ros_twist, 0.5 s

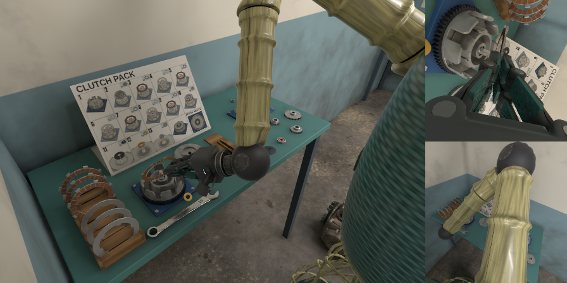R 589 184 112, 87 21 -44, 42 11 90, 3. Base. Camera 179 522 597, 51 -62 -60, -78 -63 -1

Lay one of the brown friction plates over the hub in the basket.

twist: {linear: {x: -0.008, y: 0.005, z: -0.046}, angular: {x: 0.01, y: -0.08, z: -0.04}}
gripper: {position: 0.000}
cmd_vel: {linear: {x: 0.000, y: 0.000}, angular: {z: 0.000}}
